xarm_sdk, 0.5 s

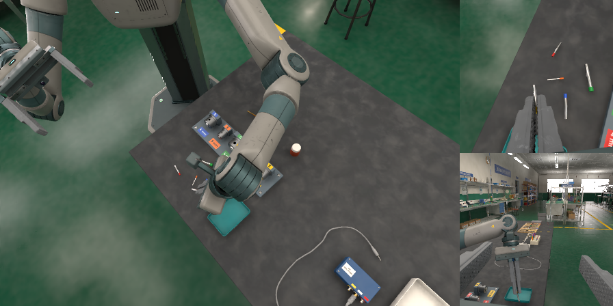R 573 -49 364, 65 76 -7, 75 -65 -14, 128. L 697 204 98, -16 -44 -88, -94 35 0, 5. Camera 891 339 793, -40 -7 -91, 1 100 -8
right.set_servo_cartesian([573.0, -49.3, 363.9, -117.8, -81.1, -12.9])
right.set_gripper_position(850)
left.set_servo_cartesian([696.5, 204.3, 98.0, -179.8, -28.2, -110.3])
left.set_gripper_position(31)

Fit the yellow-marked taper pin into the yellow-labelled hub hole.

right.set_servo_cartesian([573.2, -49.4, 364.0, -117.8, -81.2, -12.9])
left.set_servo_cartesian([671.3, 259.9, 134.9, -180.0, -2.6, -110.2])
left.set_gripper_position(0)
